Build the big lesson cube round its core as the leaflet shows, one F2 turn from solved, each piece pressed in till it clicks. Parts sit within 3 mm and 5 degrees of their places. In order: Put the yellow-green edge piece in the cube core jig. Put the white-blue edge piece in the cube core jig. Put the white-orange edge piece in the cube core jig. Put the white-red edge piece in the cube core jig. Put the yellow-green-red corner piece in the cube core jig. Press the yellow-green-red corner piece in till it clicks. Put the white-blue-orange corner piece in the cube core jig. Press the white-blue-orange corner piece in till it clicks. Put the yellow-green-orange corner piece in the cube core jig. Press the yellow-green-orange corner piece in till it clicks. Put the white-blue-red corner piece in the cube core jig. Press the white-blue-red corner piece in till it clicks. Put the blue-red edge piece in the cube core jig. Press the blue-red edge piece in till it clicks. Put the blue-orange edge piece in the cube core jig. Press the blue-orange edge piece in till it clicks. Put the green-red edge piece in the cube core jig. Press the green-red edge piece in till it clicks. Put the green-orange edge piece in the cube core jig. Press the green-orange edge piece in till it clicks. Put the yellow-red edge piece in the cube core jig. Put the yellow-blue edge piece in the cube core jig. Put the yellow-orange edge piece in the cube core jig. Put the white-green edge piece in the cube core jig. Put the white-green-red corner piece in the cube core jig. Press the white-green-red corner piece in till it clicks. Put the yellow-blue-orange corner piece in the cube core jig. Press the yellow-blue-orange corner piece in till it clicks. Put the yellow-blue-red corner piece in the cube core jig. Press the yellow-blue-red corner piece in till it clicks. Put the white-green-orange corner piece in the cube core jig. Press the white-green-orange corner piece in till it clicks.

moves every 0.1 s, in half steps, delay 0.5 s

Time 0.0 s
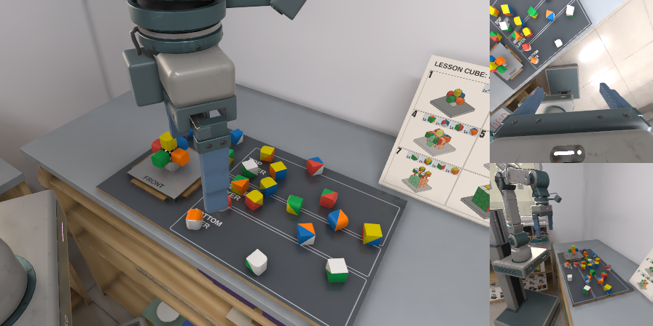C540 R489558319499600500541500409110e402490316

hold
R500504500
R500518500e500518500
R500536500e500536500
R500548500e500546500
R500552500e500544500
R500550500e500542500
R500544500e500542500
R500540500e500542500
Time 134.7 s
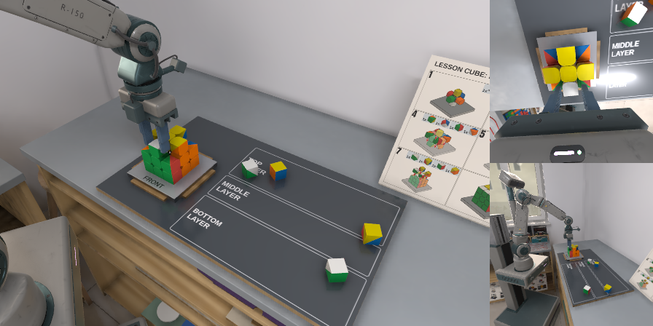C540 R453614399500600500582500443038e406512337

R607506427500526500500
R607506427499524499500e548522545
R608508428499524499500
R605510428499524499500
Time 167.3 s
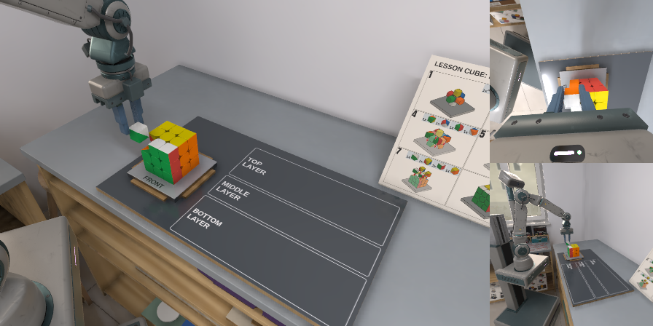C540 R439610407500600500555500583028e407512335

hold
R500500500
hold
R500500500500500500493
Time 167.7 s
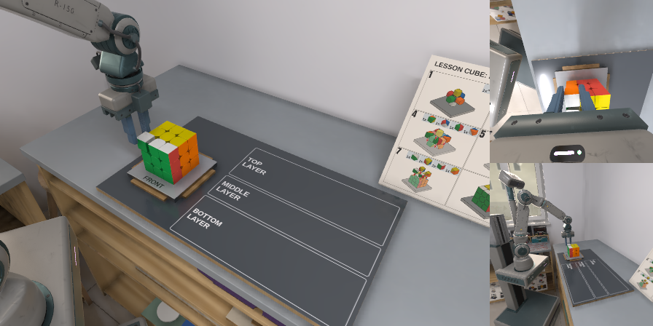C540 R442616408500600500555500584034e408513339

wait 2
R500498500500500500506
hold
R500500500
hold
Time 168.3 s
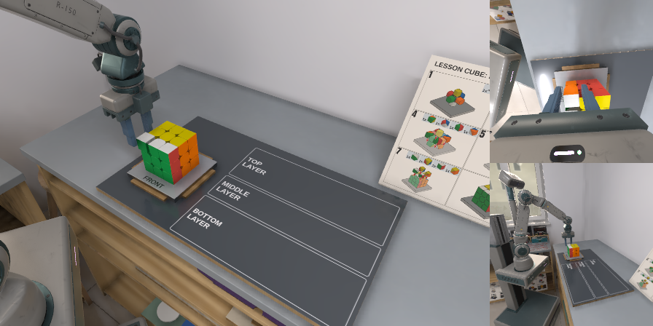C540 R442617408500600500555500584036e409513340

hold
hold
R491498503
R483498502
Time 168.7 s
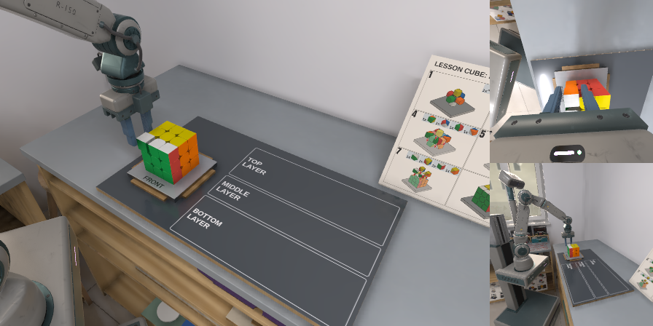C540 R442617408500600500555500584037e408513340

R475498488
R475500471
R490500471
R508500482
R514500489
R510498493
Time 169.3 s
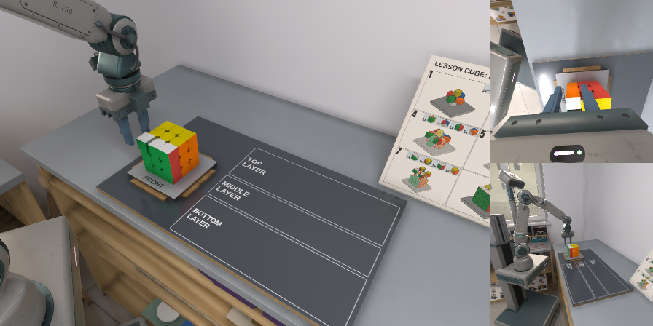C540 R439617408500600500555500584037e408513340

R501496499
R497490503
R497478503
R501472499
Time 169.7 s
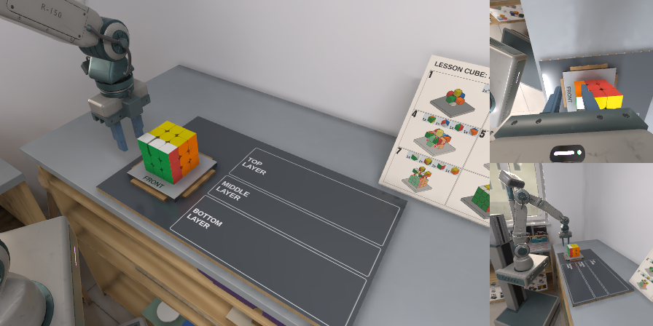C540 R438617403500600500555500584037e407512335

R519480488
R530496480
R522508485
R509514495
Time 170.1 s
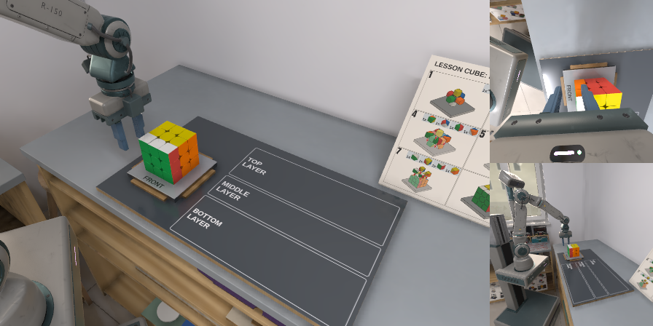C540 R439615403500600500555500584037e407512334

R503518500
R503518500
R501520499
hold
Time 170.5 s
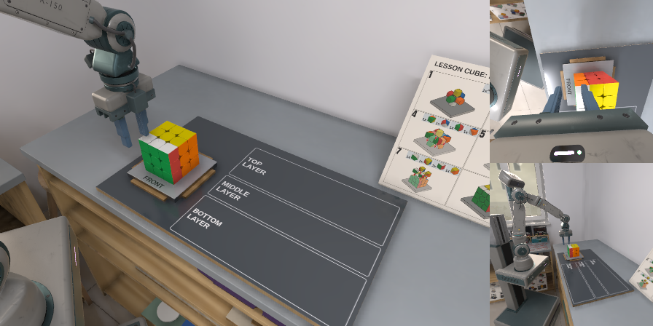C540 R443612401500600500555500584037e407511332

hold
R500486497
R499450493
R492406483
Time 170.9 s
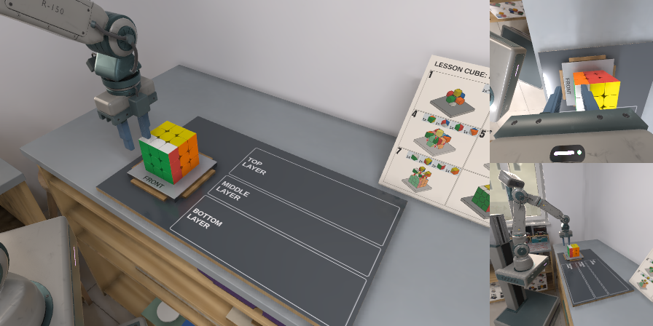C540 R443613400500600501554499584037e407511332

R485382473
R481402471
R485438475
R492472486
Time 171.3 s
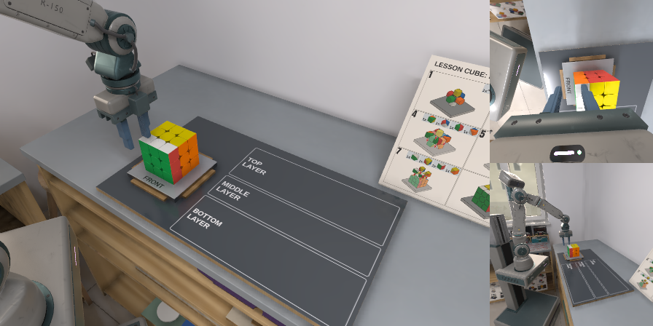C540 R443613400500600501554499584037e407511331

R497490494
hold
hold
hold
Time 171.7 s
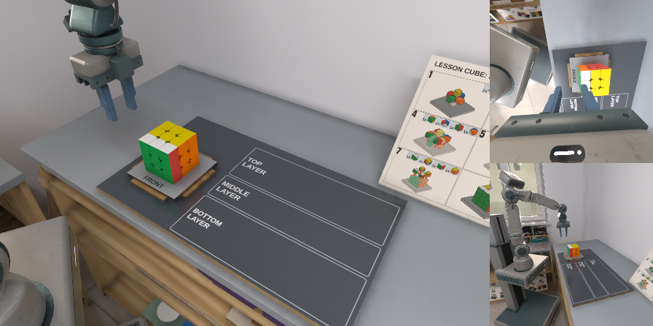C540 R440591395500600501555499584037e403510319

hold
hold
hold
hold
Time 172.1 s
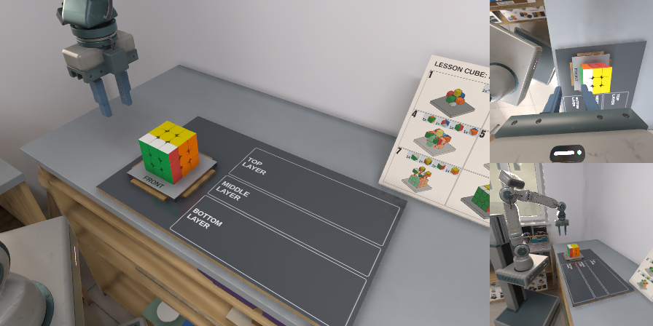C540 R439588394500600500555500584037e402510316

hold
hold
hold
hold
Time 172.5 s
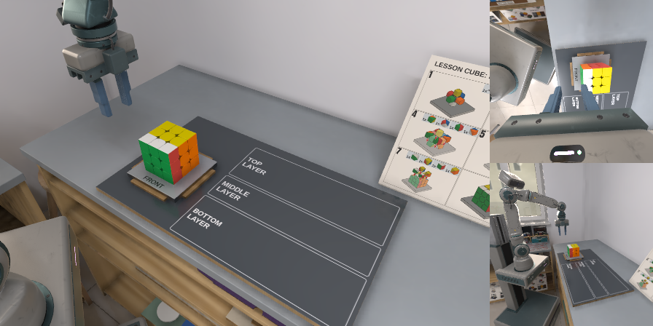C540 R439588394500600500555500584037e402510316

hold
hold
hold
hold
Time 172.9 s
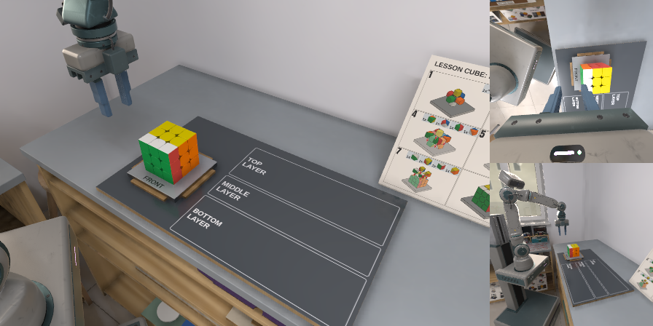C540 R439588394500600500555500584037e402510316

done
